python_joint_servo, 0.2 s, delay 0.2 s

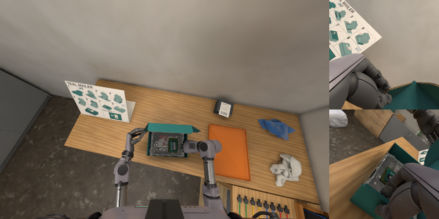R joints -23 -1 118 39 -94 -87, 232 -153 859, 0 5 -100, 2 100 5, 4, tips 15 35 124, 21 54 125, 5 53 125, -11 53 121, -30 55 109. L joints -42 -9 130 62 -22 13, 335 130 1018, 59 -78 -21, -79 -61 2, 0, tips 14 -39 124, 21 -52 125, 5 -53 125, -11 -52 122, -28 -49 109. Torso joints 598. Base. Head 0 69. Camera 216 0 1686, 36 0 -93, 0 -100 0
right.servo_j([-0.407, -0.021, 2.064, 0.676, -1.633, -1.512])
right.gripper.move(0.004)
right.move_thumb(0.015, 0.035, 0.124)
right.move_index(0.021, 0.054, 0.125)
right.move_middle(0.005, 0.053, 0.125)
right.move_ring(-0.011, 0.053, 0.121)
right.move_little(-0.030, 0.055, 0.109)
left.servo_j([-0.739, -0.154, 2.270, 1.079, -0.380, 0.225])
left.gripper.move(0.000)
left.move_thumb(0.014, -0.039, 0.124)
left.move_index(0.021, -0.052, 0.125)
left.move_middle(0.005, -0.053, 0.125)
left.move_ring(-0.011, -0.052, 0.122)
left.move_little(-0.028, -0.049, 0.109)
torso.move(0.598)
base.move(0.000, 0.000, 0.000)
head.move(0.000, 1.200)

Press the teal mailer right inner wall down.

right.servo_j([-0.408, -0.026, 2.064, 0.675, -1.635, -1.512])
right.gripper.move(0.000)
right.move_thumb(0.019, 0.061, 0.113)
right.move_index(0.020, 0.041, 0.119)
right.move_middle(0.005, 0.045, 0.120)
right.move_ring(-0.011, 0.050, 0.120)
right.move_little(-0.032, 0.055, 0.109)
left.servo_j([-0.662, 0.012, 2.236, 1.127, -0.433, 0.306])
left.gripper.move(0.001)
left.move_thumb(0.015, -0.038, 0.124)
left.move_index(0.021, -0.053, 0.125)
left.move_middle(0.005, -0.054, 0.125)
left.move_ring(-0.011, -0.053, 0.122)
left.move_little(-0.029, -0.050, 0.109)
head.move(-0.001, 1.200)
